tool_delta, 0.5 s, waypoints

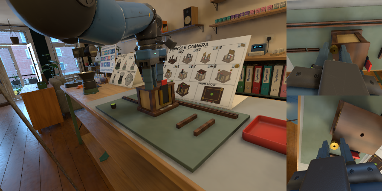R 16 109 497, 0 100 0, 40 0 92, 30. L 54 108 634, 0 100 0, 41 0 -91, 30. Base. Camera 240, -3 28 96, 99 11 0

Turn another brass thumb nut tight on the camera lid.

R500500500500500499470 L500500500500500499470 B500500500
